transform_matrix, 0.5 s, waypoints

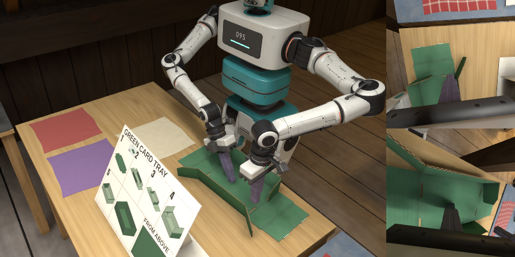R 376 233 16, -1 50 -86, -4 86 50, 0. L 437 399 93, -1 0 -100, 100 4 -1, 0. Base. Camera 1053 871 920, -50 -64 -59, -79 62 0
right matrix: -0.999 -0.036 -0.008 0.376 -0.035 0.864 0.502 0.233 -0.011 0.502 -0.865 0.016; gripper: 0.000
left matrix: -0.043 0.999 -0.010 0.437 0.999 0.043 0.000 0.399 0.001 -0.010 -1.000 0.093; gripper: 0.000
base: 0.000 0.000 0.000

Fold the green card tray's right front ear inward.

right matrix: -0.999 -0.033 -0.020 0.372 -0.039 0.872 0.488 0.233 0.001 0.489 -0.872 0.001
left matrix: -0.043 0.999 -0.005 0.515 0.999 0.043 0.001 0.403 0.001 -0.005 -1.000 0.069
